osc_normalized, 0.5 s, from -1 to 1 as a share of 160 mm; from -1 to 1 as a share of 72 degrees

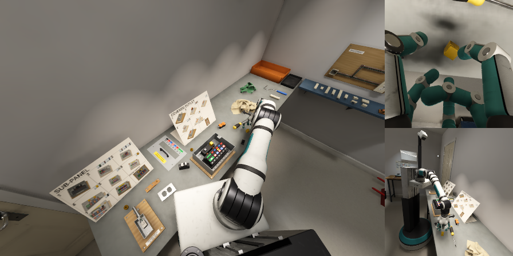R 588 -485 78, -1 0 -100, -25 -97 0, 53, tips 0 -59 147, 33 -11 147, -12 -17 93, -14 20 147, -23 -7 147. Base. Camera 18 166 921, 62 -15 -77, -23 -97 0

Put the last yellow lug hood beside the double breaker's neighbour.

[-0.001, 0.004, -0.046, -0.001, 0.000, 0.004, 0.33, 0.000, 0.000, 0.000, 0.000, 0.000, 0.000, 0.000, 0.000, 0.000, 0.000, 0.000, 0.000, 0.000, 0.000, 0.000, 0.000, 0.000, 0.000]
